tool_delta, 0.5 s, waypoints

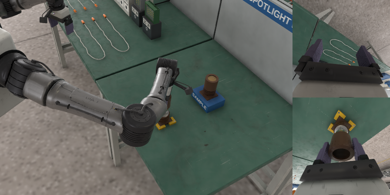R 79 922 859, 0 100 0, -25 0 -97, 57. L -390 790 1192, 0 100 0, -81 0 58, 94. Base. Camera 1062, 0 73 69, 100 0 0

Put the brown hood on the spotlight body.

R500500544500500500491 B500500500
